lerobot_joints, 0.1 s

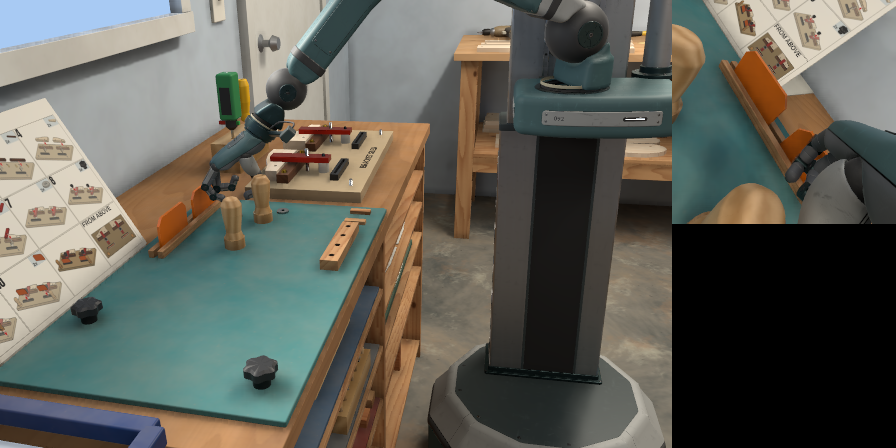R joints 68 53 85 4 -1, 324 -639 840, 0 0 -100, 38 -92 0, 20, tips 17 22 106, 17 71 108, 6 43 74. Torso joints 638. Base. Camera 1412 -163 1284, -89 -23 -39, -23 97 -3
{"j1.pos": 68.3, "j2.pos": 53.1, "j3.pos": 84.9, "j4.pos": 4.0, "j5.pos": -0.8, "grip.pos": 21, "thumb_x.pos": 16.5, "thumb_y.pos": 22.4, "thumb_z.pos": 106.3, "index_x.pos": 16.7, "index_y.pos": 71.0, "index_z.pos": 107.7, "middle_x.pos": 6.2, "middle_y.pos": 43.4, "middle_z.pos": 74.4, "t1.pos": 637.5, "forward.pos": 0.0, "left.pos": 0.0, "turn_left.pos": 0.0}

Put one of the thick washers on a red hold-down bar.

{"j1.pos": 68.3, "j2.pos": 55.6, "j3.pos": 84.2, "j4.pos": 2.0, "j5.pos": -0.8, "grip.pos": 20, "thumb_x.pos": 16.6, "thumb_y.pos": 22.7, "thumb_z.pos": 106.4, "index_x.pos": 16.5, "index_y.pos": 71.1, "index_z.pos": 107.8, "middle_x.pos": 6.3, "middle_y.pos": 43.4, "middle_z.pos": 73.8, "t1.pos": 637.5, "forward.pos": 0.0, "left.pos": 0.0, "turn_left.pos": 0.0}
